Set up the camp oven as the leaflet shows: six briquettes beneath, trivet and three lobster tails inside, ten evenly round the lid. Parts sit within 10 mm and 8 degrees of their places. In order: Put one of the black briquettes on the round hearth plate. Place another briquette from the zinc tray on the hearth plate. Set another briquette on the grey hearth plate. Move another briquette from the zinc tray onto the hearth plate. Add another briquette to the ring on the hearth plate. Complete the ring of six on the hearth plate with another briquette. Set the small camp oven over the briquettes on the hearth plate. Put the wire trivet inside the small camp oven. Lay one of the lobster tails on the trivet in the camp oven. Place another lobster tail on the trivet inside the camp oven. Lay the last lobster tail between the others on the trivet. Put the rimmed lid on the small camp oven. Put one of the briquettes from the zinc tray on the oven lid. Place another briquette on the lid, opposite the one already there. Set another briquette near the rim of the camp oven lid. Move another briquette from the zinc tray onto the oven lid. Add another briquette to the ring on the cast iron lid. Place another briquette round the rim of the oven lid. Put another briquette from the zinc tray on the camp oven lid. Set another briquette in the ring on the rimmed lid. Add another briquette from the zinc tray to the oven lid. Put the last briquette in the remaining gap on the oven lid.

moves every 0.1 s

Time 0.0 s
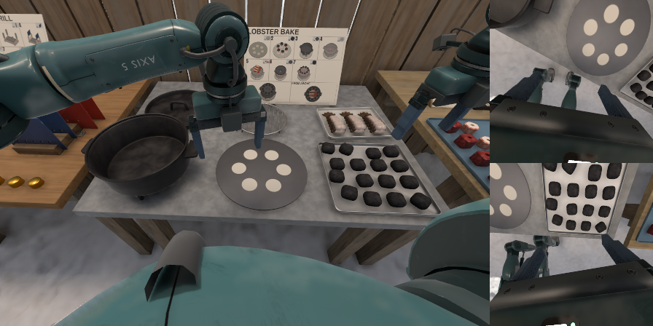C549 R592569333500600501597500525110e622504265 L491578327499600500597501525110e424531296

hold
B502498502
B507492506
B515484511
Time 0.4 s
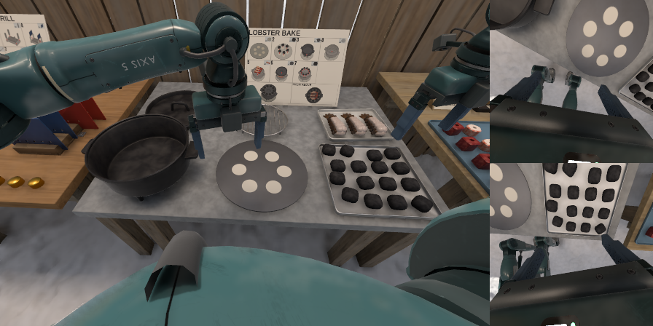C548 R592569333500600501597500525110e622504264 L491578327500600500597500525110e424531296

B522477516
B527473520
B531469523
B532468525
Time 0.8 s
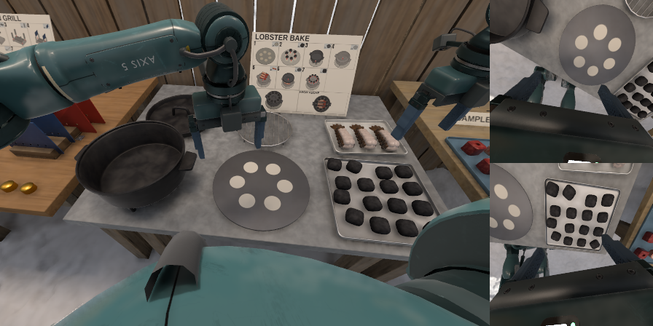C549 R592569333500600501597500525110e621504261 L491578327500600500597501525110e423531295

B531469524
B528472521
B523476517
B517482513
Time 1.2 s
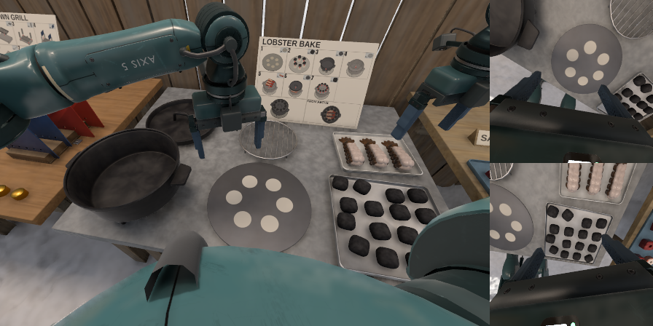C549 R592569333500600501597500525110e622504263 L491578327499600499597501525110e423531295

B509490508
hold
hold
B498503498
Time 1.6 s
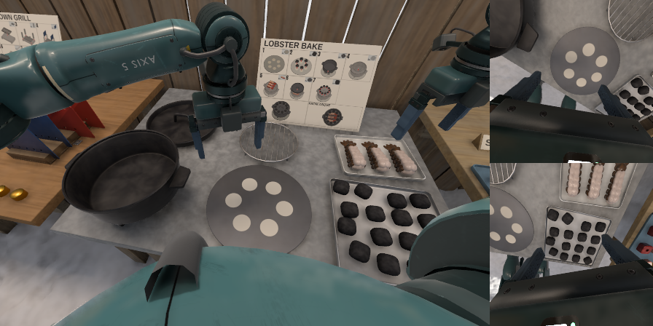C549 R592569333500600501597500525110e622504265 L491578327499600500597501525110e424531297

B494507495
hold
hold
hold
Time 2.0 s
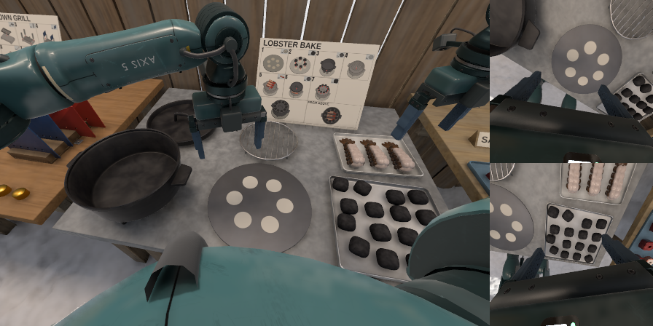C549 R592569333500600501597500525110e622504264 L491578327499600500597501525110e424531296

hold
hold
hold
hold
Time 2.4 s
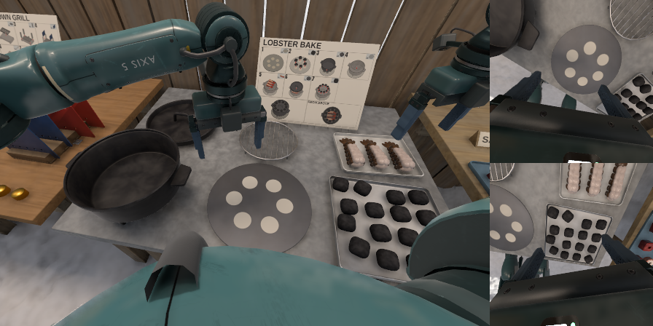C549 R592569333500600501597500525110e622504265 L491578327499600500597501525110e424531296

hold
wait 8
B498502499
B497503497
B496504497
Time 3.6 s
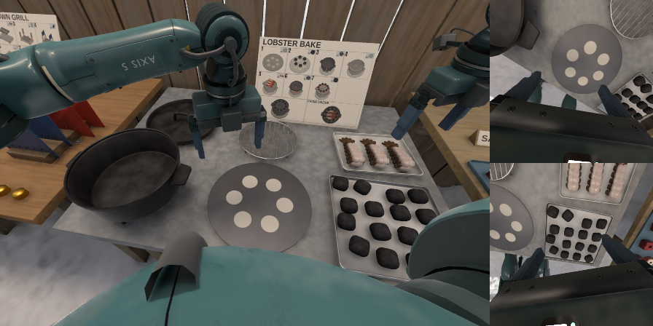C549 R592569333500600501597500525110e622504264 L491578327499600499597501525110e424531296

hold
B502500501
B504504502
B504513502
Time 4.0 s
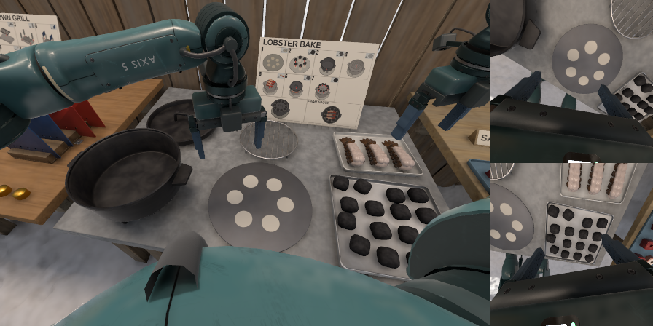C549 R591570333500600501597500525110e622504264 L491578327499600500597501525110e423531296

B504521502
B504526503
B505529504
B506530504
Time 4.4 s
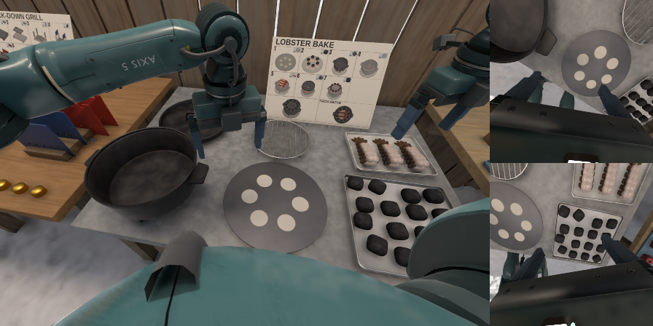C549 R592569333500600501597500525110e622504265 L491578327499600500597501525110e424531296

B505528503
B504524503
B503517502
B502509501
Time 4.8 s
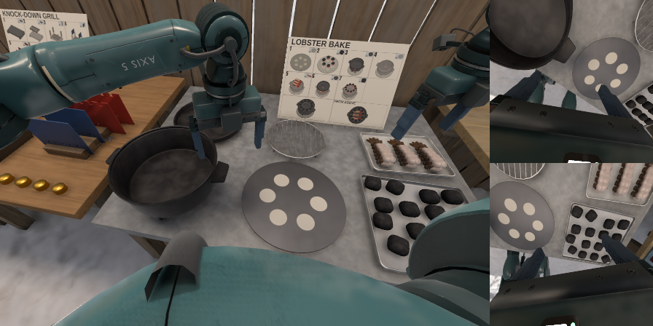C549 R592569333500600501597500525110e623504265 L491578327500600500597500525110e424531297

hold
hold
hold
hold
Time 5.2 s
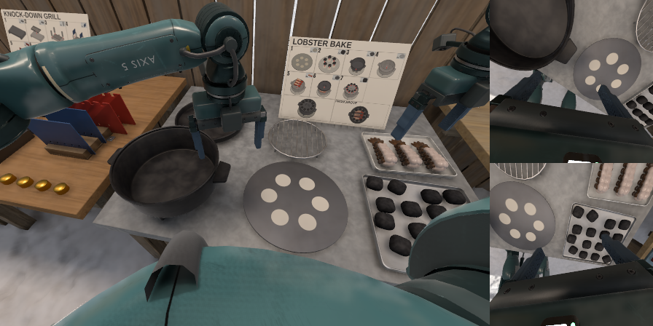C549 R592569333500600501597500525110e622504265 L491578327499600500597501525110e424531296

hold
R508506499500501500495 L491500497500499500500
R517513499500503500486 L481500494500498500500
R526521498500505500500 L468500490500497500500
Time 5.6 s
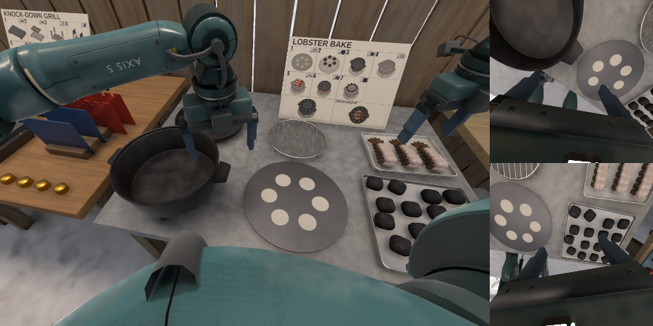C549 R596573333500600501598500522096e623505263 L486578325499600500596501527110e420532295

R534526498500506500488 L460500487500496500500
R540531497500508500500 L453500485500495500500
R542533497500508500488 L451500484500494500500
R542534497500508499500 L449500484500494500500
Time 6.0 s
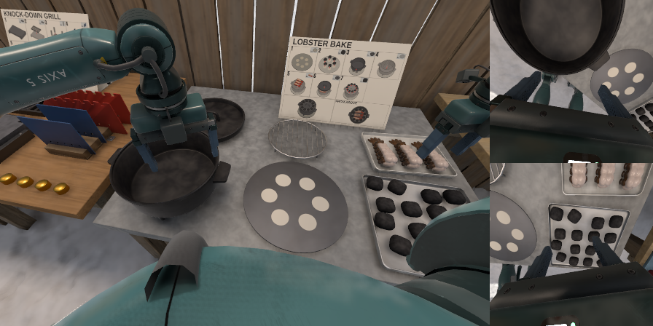C549 R613586331499600501599501511076e625508260 L466578319500600500594500534110e402533287

R542534498500508499488 L449500484499495500500
R543534498500508499500 L449500484499495500500
R543534497500508500488 L450500484500495500500
R542534497500508500500 L450500484500494500500
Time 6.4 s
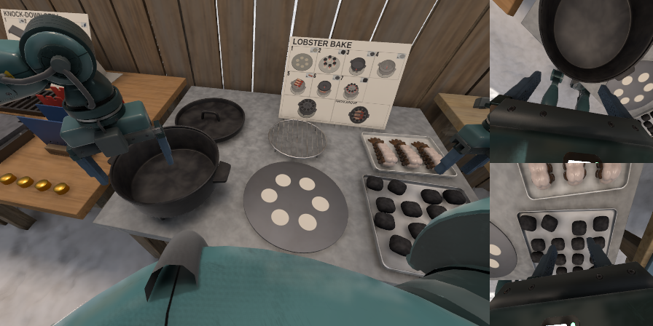C549 R631601330499600500600501499055e627513262 L444578312501600501591499541110e385534273

R540533498500508499496 L450500484500494501500
R538532498500507499500 L450501484499495501500
R534530498500506500500 L450501484499495500500
R526524498500505500500 L453503485500495500500e480501457
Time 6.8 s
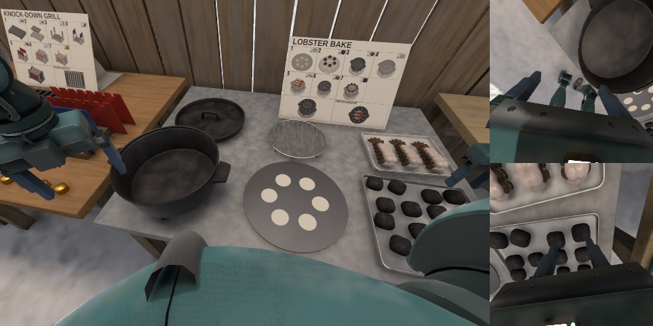C549 R647614329499600500599501489053e628522265 L423579305501600500588500548110e373536255

R518517499500504499500 L458506487500495500500e484500460
R509508499 L471510491500497501500
L483511495500498501500
L492508498
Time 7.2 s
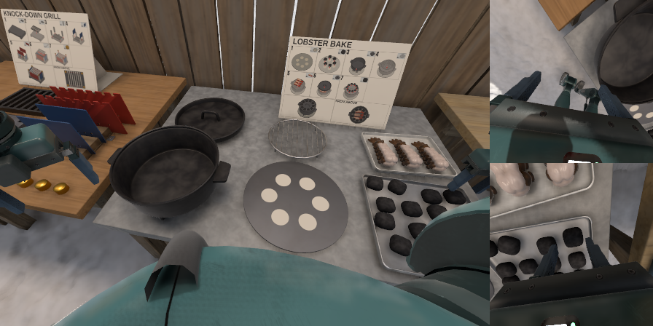C549 R650617329500600500599500487053e629526267 L412582301500600500585500552110e368537242

hold
hold
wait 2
R501507500
R503515500
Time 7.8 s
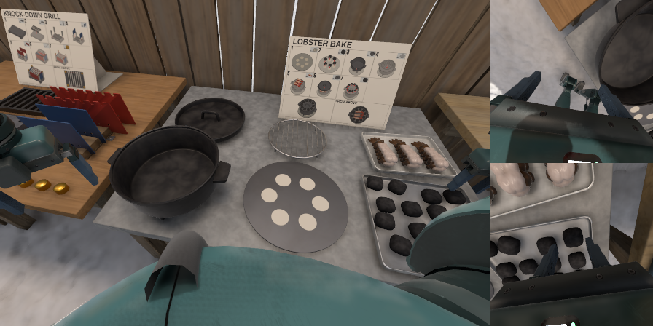C549 R650618329500600500599500487053e629526267 L412583301500600500585500552110e368537242

R503521500
R501522500
R500520500
R500516500
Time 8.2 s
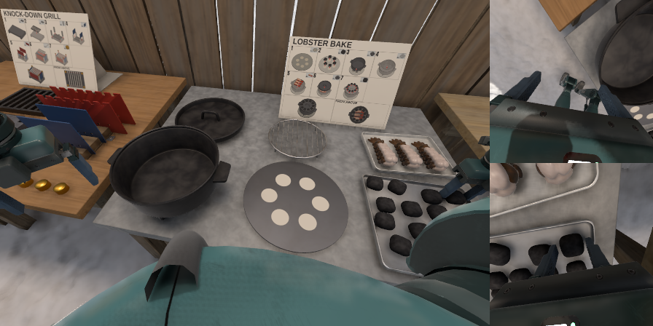C549 R651627329500600500599500487053e629532269 L412583301500600500585500552110e368537242

R500509500
hold
hold
R500500500500500500480
hold
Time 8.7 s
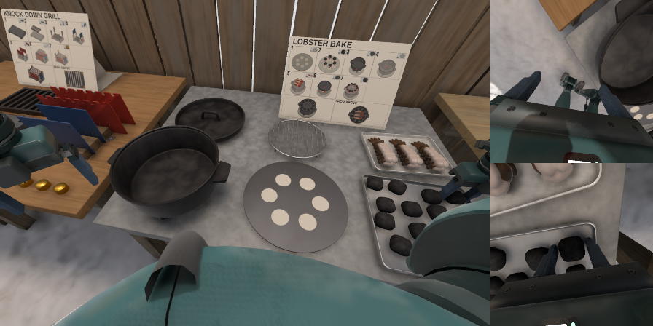C549 R651629329500600500599500487053e629534270 L412583301500600500585500552110e368537242

hold
hold
hold
hold
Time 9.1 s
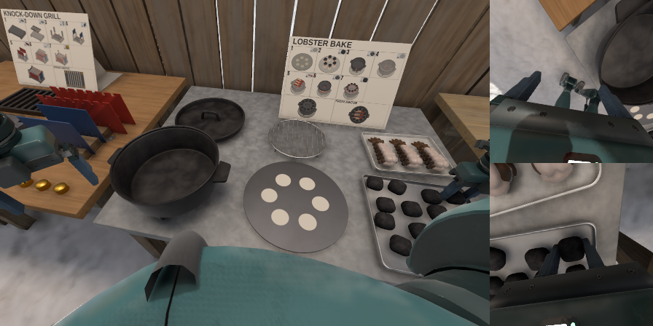C549 R651629329500600500599500487043e629534270 L412583301500600500585500552110e368537242

R500490500
R499478500
R495467500
R487463500
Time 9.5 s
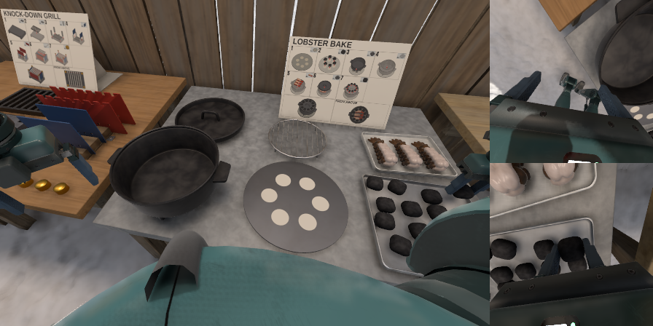C549 R650621329500600500599500487043e629528268 L412583301500600500585500552110e368537242

R470472499499501500500
R454485498
R446495497500501501500e496481499
R445498497e497487500
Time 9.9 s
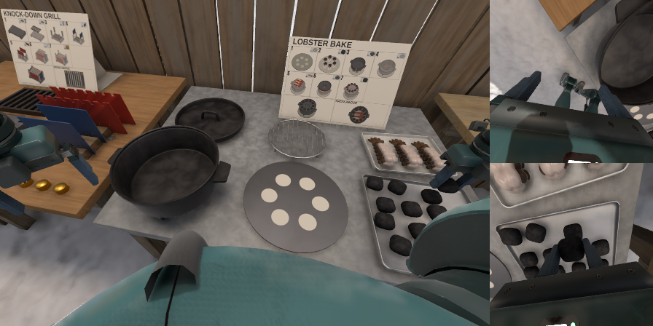C549 R631613328500600500599500485043e627519265 L412583301500600500585500552110e368537242

R445500497500501501500e498494502
R444500498
R445500497
R445500498500501500500
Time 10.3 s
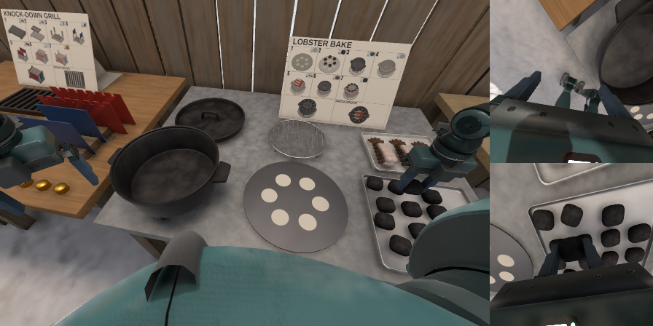C549 R607613327500600500599500485043e627518266 L412583301500600500585500552110e368537242

R446500498
R446500498
R445501497
R444501498500501501500
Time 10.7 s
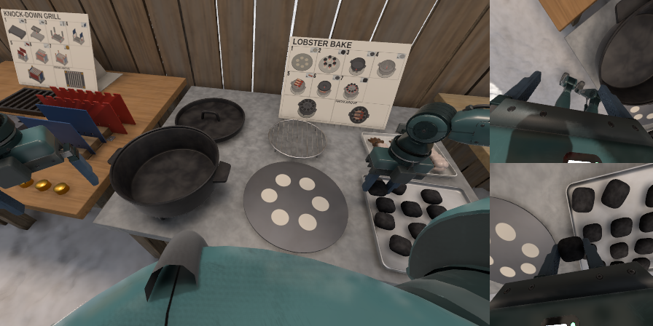C549 R584614326500600500599500484043e628530271 L412583301500600500585500552110e368537242

R446501498
R447502498500501500500
R450505498
R455509499500501500500
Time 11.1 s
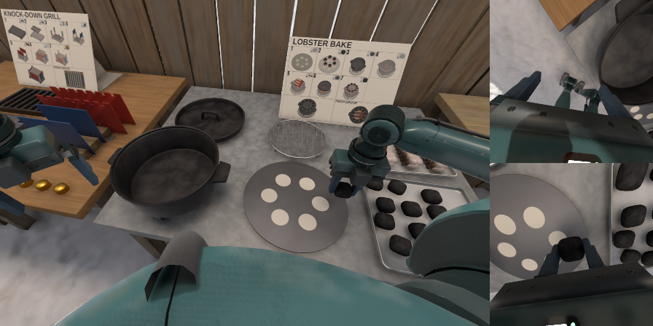C549 R564615326500600500598500482043e623559279 L412583301500600500585500552110e368537242

R468513499
R482514499
R493509499
R498504499
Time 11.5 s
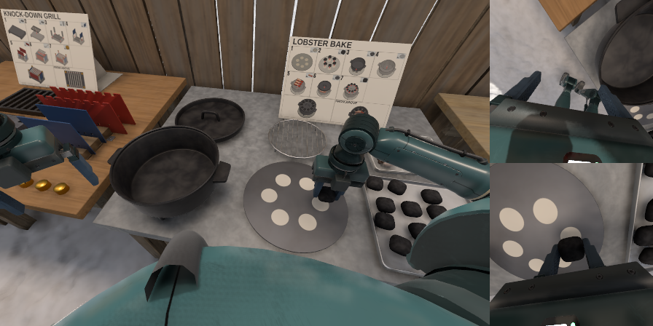C549 R555619325500600500598500481043e616569283 L412583301500600500585500552110e368537242

hold
hold
R500506501
R499513502
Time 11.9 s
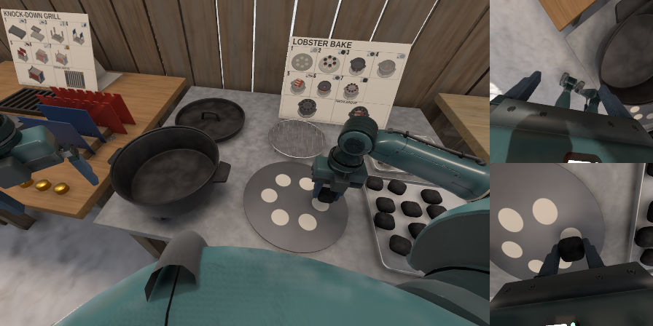C549 R555621325500600500598500481043e616570282 L412583301500600500585500552110e368537242

R499518501
R500517500
R500514500
R500511500
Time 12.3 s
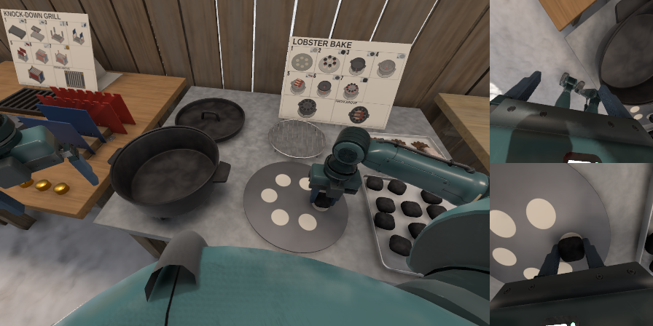C549 R555628326500600500598500481043e615572282 L412583301500600500585500552110e368537242

R500506500
R500503500500500500511
hold
hold
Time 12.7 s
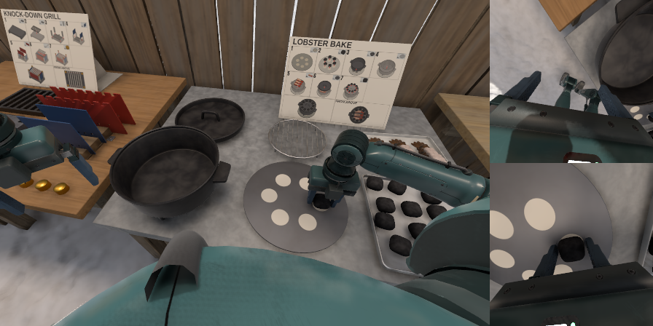C549 R555629326500600500598500481054e615573281 L412583301500600500585500552110e368537242

hold
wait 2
R500489500
R502478500
R511470501
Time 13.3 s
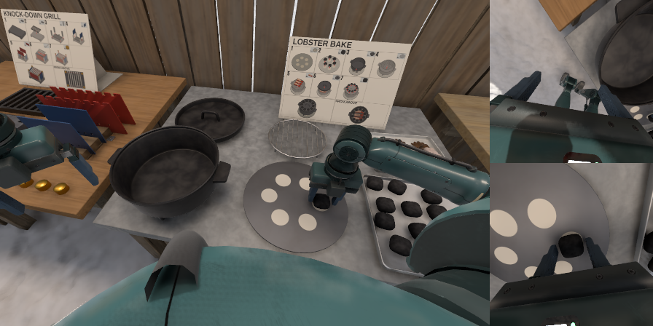C549 R555625326500600500598500481054e616571282 L412583301500600500585500552110e368537242

R523468502
R539477501
R551488501500501500503
R556496502
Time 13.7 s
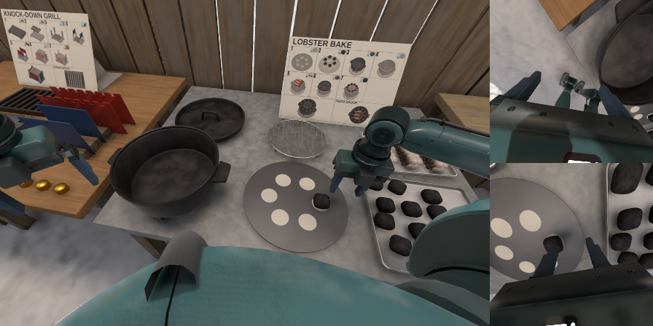C549 R570615326500600500598500481057e625553276 L412583301500600500585500552110e368537242

R556499503499500500500
R556500504e503435488
R557499503e498449489
R559499503
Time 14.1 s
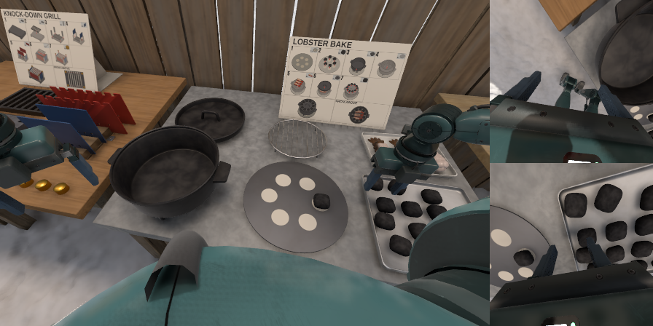C549 R594615327500600499598500481057e628525270 L412583301500600500585500552110e368537242

R557500503
R556500503
R557500503
R553502503
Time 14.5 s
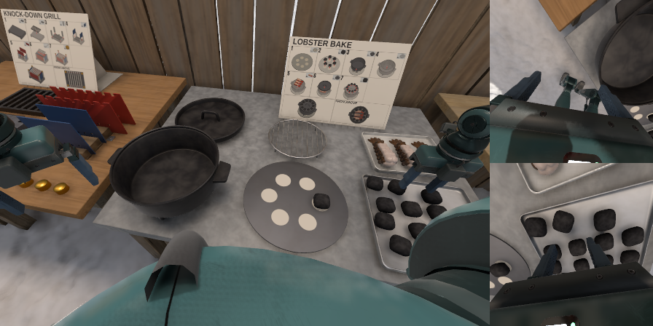C549 R618615329500600500598500481057e627518267 L412583301500600500585500552110e368537242

R548504502
R537506501
R524507501
R511505501
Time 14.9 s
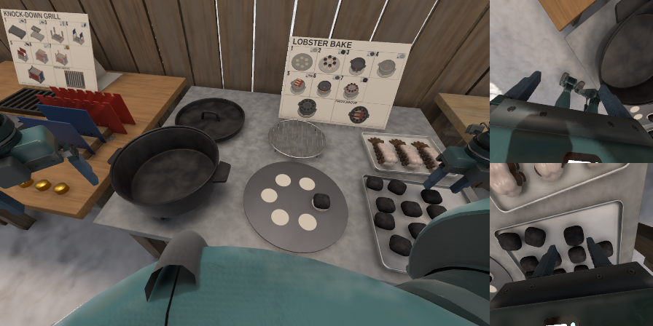C549 R634617329500600500598500481057e627521267 L412583301500600500585500552110e368537242

R504502500
hold
hold
R500507500
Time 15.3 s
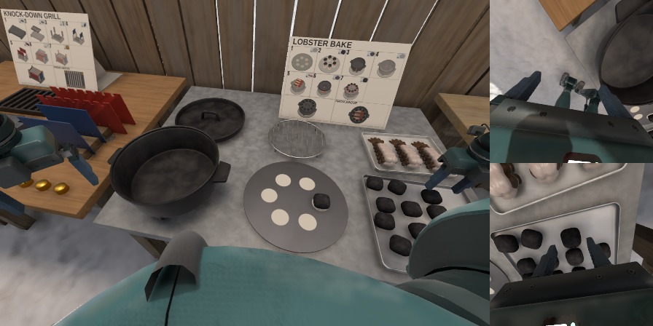C549 R635617330500600500598500481057e628521267 L412583301500600500585500552110e368537242

R500515500
R499521500
R500523500
R500520500
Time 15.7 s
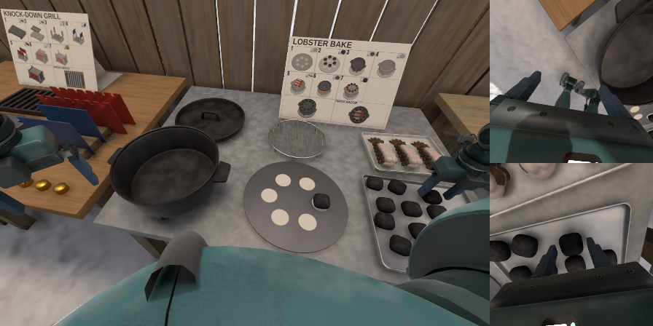C549 R635626329500600499598500481057e628527269 L412583301500600500585500552110e368537242

R500515500
R499508500
hold
hold
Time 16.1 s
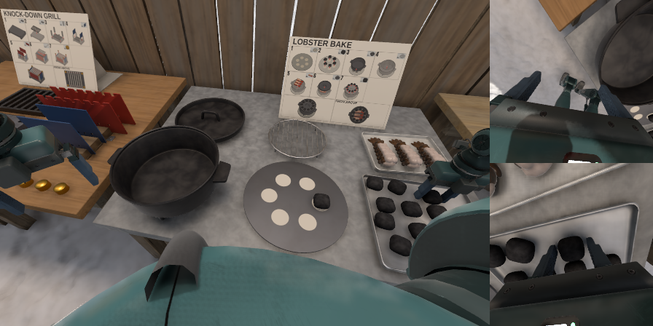C549 R635629329500600499598500481057e628530270 L412583301500600500585500552110e368537242

R500500500501500500476
hold
hold
R500500500
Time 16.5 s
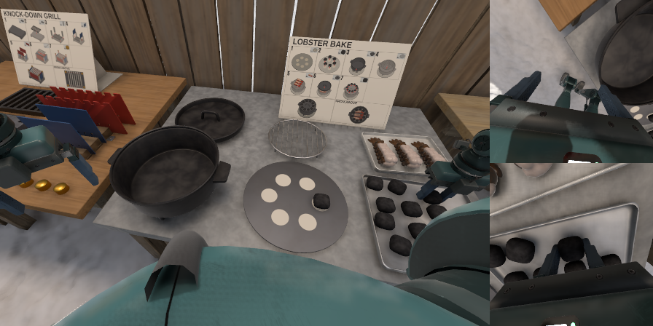C549 R635629330500600500598500481043e628529270 L412583301500600500585500552110e368537242

hold
hold
R500490500
R499479500
R495468501
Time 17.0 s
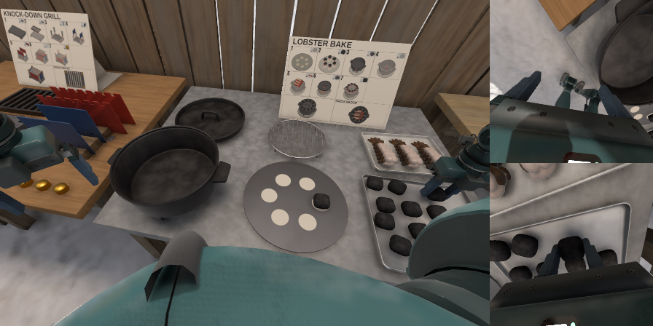C549 R635624329500600500598500481043e628526269 L412583301500600500585500552110e368537242

R487465501
R471472501
R455484501
R448494501
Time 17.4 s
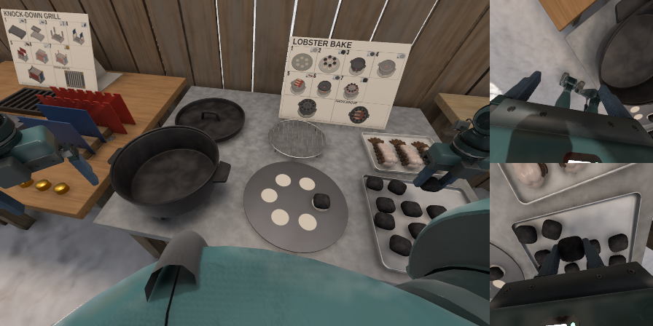C549 R620613330500600500598500481043e627518267 L412583301500600500585500552110e368537242

R447498501
R446500501
R446500502
R446501501
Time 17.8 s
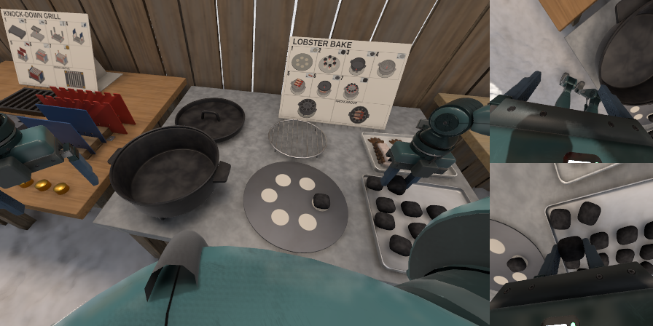C549 R598613331500600500598500481043e627523270 L412583301500600500585500552110e368537242

R445501501
R446500502
R447500502500500500500
R447500502
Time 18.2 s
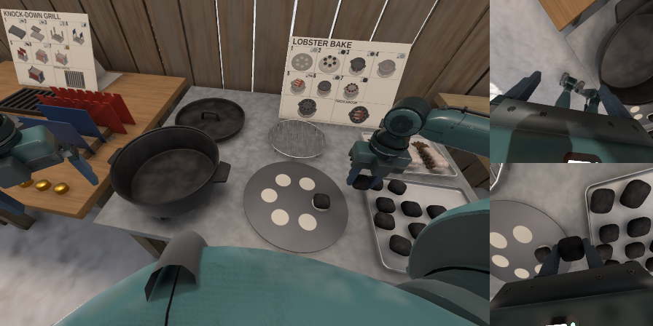C549 R575613331500600500598500481043e626548275 L412583301500600500585500552110e368537242

R446499502
R445499502
R446500501
R447500501e464528531
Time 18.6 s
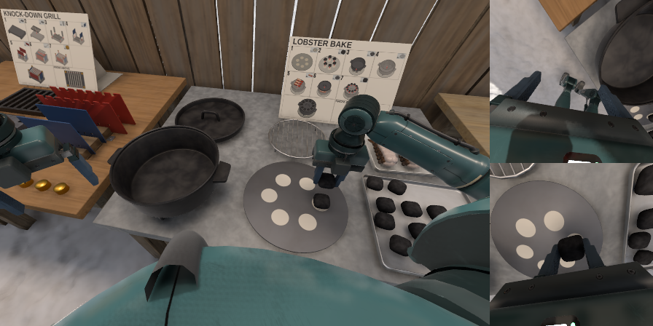C549 R552613332500600500598500481043e613571286 L412583301500600500585500552110e368537242

R446501501e465514534
R446502501e467503535
R448503501e466501532
R452507501e467500528
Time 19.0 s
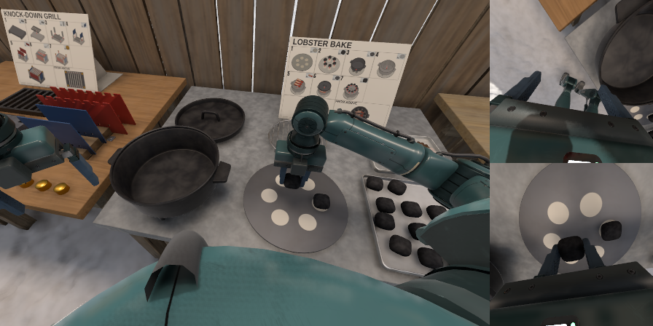C549 R529614332500600500598499481043e598575301 L412583301500600500585500552110e368537242

R457511501e469504521
R470514500
R484515500
R494510500
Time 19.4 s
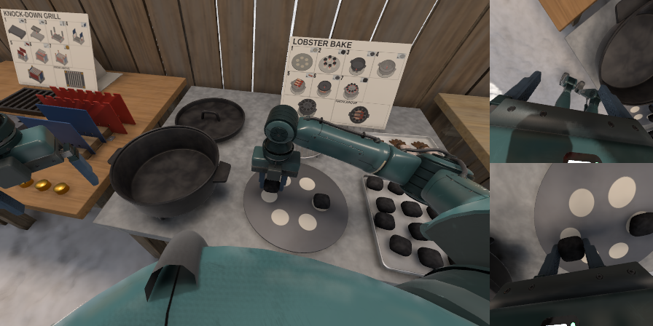C549 R518620333500600500598500481043e588577307 L412583301500600500585500552110e368537242

hold
hold
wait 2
R500507500
R499513500
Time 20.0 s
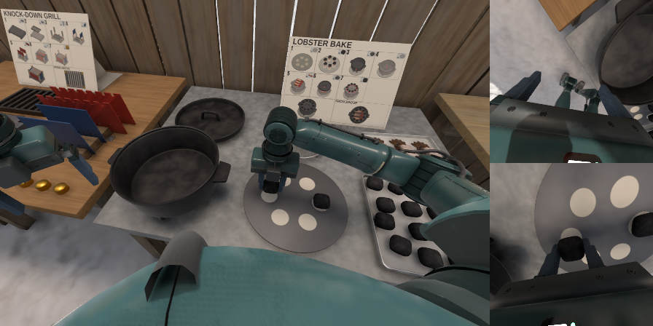C549 R518621333500600500598500481043e588578306 L412583301500600500585500552110e368537242

R499516500
R500515500501499500500
R500513499
R500510500
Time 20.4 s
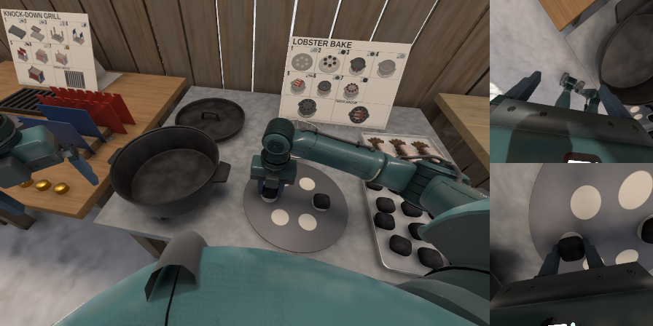C549 R518628333500600500598500482043e588580305 L412583301500600500585500552110e368537242

R500506500
R500503500500500500511
hold
hold
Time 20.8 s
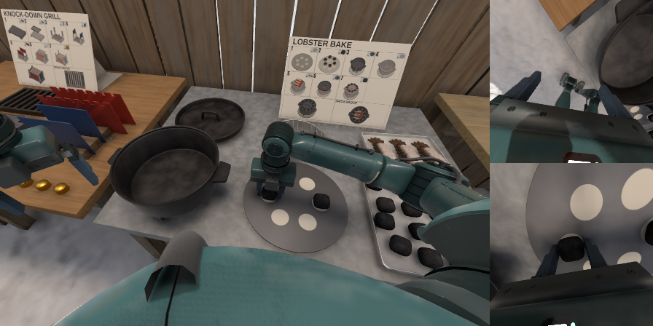C549 R518629333500600500598500482053e588581305 L412583301500600500585500552110e368537242

hold
hold
hold
R500490500
R501479500
